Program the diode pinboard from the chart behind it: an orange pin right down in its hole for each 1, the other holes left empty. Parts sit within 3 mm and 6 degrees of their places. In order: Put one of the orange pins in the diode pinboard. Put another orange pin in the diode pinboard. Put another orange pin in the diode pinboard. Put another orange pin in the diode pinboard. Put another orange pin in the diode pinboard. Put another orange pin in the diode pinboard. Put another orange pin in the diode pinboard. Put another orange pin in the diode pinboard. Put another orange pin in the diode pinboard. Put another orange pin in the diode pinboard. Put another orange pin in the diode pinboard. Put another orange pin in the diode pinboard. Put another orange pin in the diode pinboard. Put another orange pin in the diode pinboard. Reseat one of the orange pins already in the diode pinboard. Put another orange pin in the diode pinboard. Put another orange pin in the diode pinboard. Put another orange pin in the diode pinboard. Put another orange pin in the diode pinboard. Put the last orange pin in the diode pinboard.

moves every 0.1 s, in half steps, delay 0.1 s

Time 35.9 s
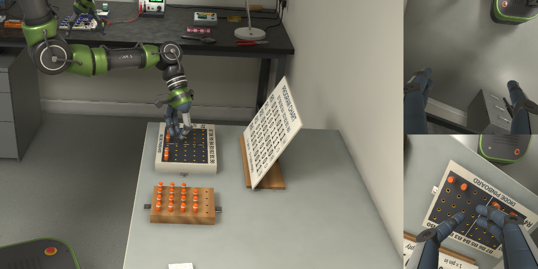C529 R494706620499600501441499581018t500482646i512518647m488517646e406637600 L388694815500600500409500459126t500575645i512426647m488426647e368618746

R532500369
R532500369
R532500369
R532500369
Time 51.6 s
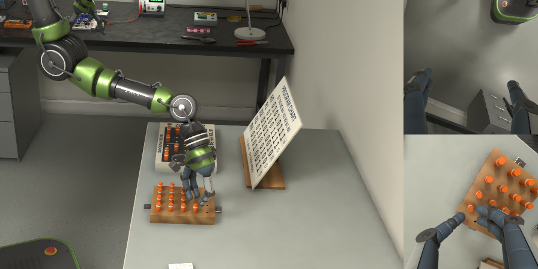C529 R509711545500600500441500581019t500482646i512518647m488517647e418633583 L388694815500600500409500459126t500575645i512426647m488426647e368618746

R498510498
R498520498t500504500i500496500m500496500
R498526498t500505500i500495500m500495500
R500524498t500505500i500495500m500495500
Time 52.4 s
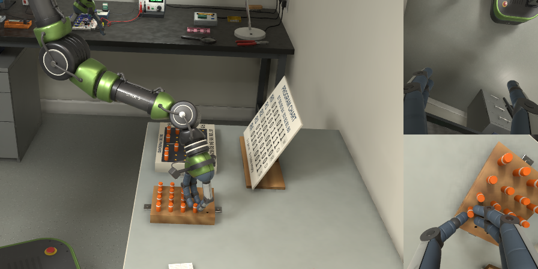C529 R509716545500600500441500581007t500488645i512512647m488511647e420633583 L388694815500600500409500459126t500575645i512426647m488426647e368618746

R498492498t500505498i500495498m500496498
R498480500t500506497i500494498
R498460500t500505498
R498444504t500506497i500492497m500497499
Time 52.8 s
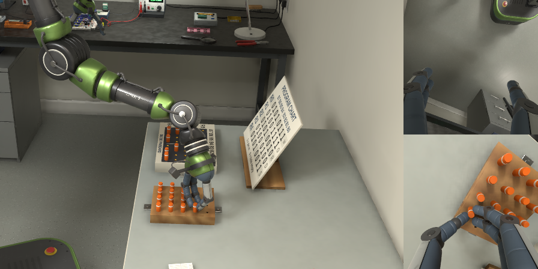C529 R509715545500600500441500581003t500490644i512512646m488508645e419633583 L388694815500600500409500459126t500575645i512426647m488426647e368618746

R496432520t500514494i500486494m500491497
R491432543t500521488i500479490m500485493
R490448577
R487470601t500519490i500477489
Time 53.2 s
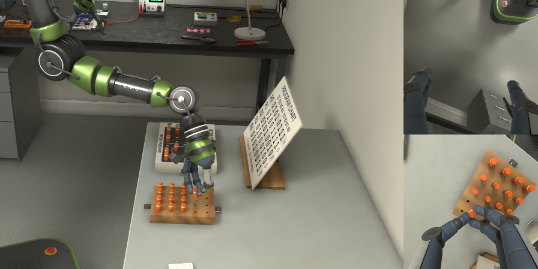C529 R508704548500600500441500581000t500493643i512512647m488501643e416634585 L388694815500600500409500459126t500575645i512426647m488426647e368618746

R485488619t500517491i500476488
R483496623
R484500625
R483500623
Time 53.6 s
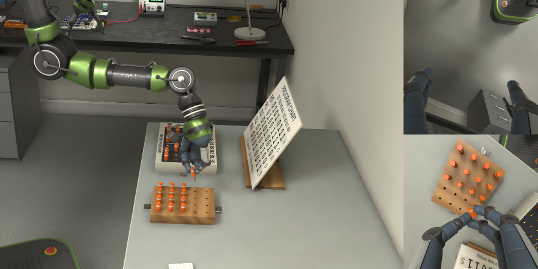C529 R506701567500600500441500581000t500494642i512513647m488500642e410636590 L388694815500600500409500459126t500575645i512426647m488426647e368618746

R485500623
R485500623
R485500623
R483504621
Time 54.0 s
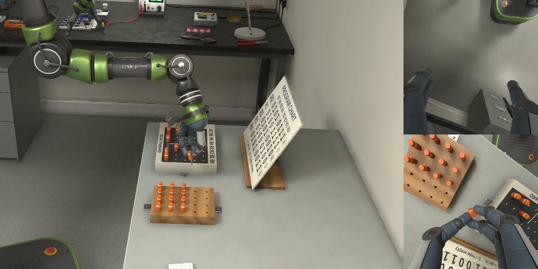C529 R504701588500600499441501581000t500494642i512513647m488500642e408636594 L388694815500600500409500459126t500575645i512426647m488426647e368618746

R486512613
R487524599t500516492i500475487
R490532569
R494532538
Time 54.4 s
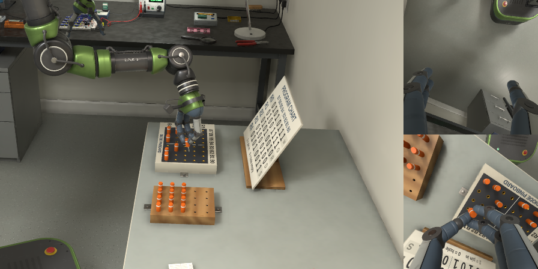C529 R501703609500600499441501581000t500494642i512513647m488500642e409636598 L388694815500600500409500459126t500575645i512426647m488426647e368618746

R497524514
hold
hold
hold
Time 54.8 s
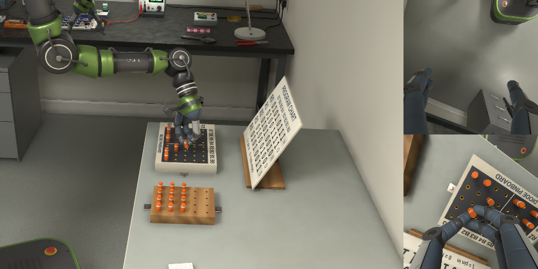C529 R501707614500600500441500581000t500493643i512513647m488499642e410636599 L388694815500600500409500459126t500575645i512426647m488426647e368618746

hold
R490508501
R484516502
R484522502t500516492i500474486
R492522499
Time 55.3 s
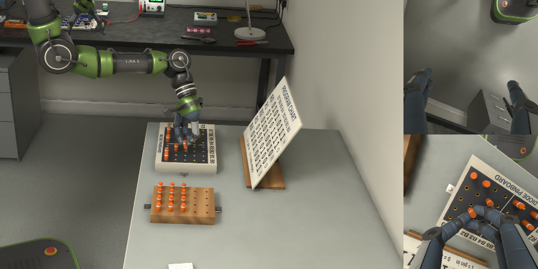C529 R500708614500600500441500581000t500493643i512513647m488499642e409636599 L388694815500600500409500459126t500575645i512426647m488426647e368618746

R500524496
R507526495
R509528493
R509532493
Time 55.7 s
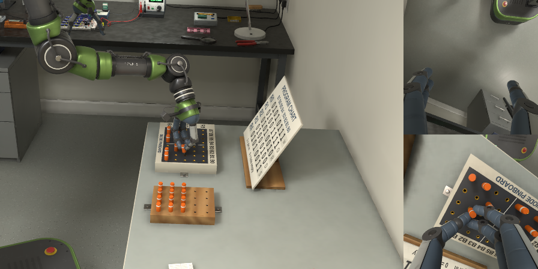C529 R499712614500600500441500581000t500493643i512512646m488499642e410636599 L387694815500600500409500459126t500575645i512426647m488426647e368618746

R505528492
R503520494t500512495i500480491m500494497
R501508494t500504498i500493498m500498499
R498504496t500499500i500501501m500501500
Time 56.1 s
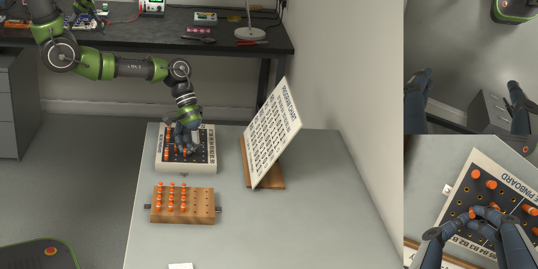C529 R501715614500600500441500581000t500493643i512512645m488499642e412635600 L387694815500600500409500459126t500575645i512426647m488426647e368618746

R498498496t500498500i500502501m500502500
R498490498t500497500i500503500m500504500
R498472496t500496500i500503500m500504500
R497456490t500493501i500504500m500511503
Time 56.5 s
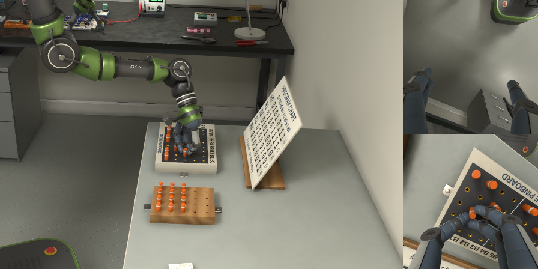C529 R501715614500600500441500581001t500490643i512515647m488501642e412635600 L388694815500600500409500459126t500575645i512426647m488426647e368618746

R496448459i500504500m500512503
R496452421t500495502i500501500m500511504
R498468389t500497501m500508502
R500484371t500498501m500505502
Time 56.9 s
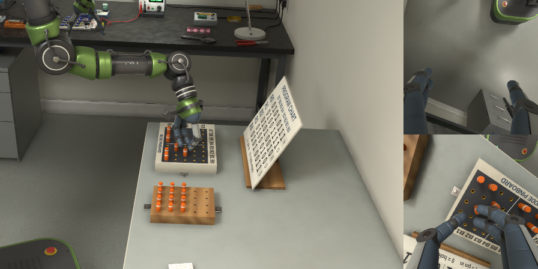C529 R500707608500600500441500581014t500484644i512519646m488512645e408636598 L388694815500600500409500459126t500575645i512426647m488426647e368618746

R501496363
R501500363
R500510369
R499518383
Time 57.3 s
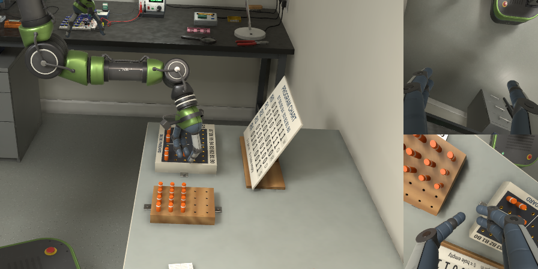C529 R501705586500600501441499581018t500482645i512518646m488517647e405637593 L388694815500600500409500459126t500575645i512426647m488426647e368618746

R497528413
R498530447
R499522476
hold
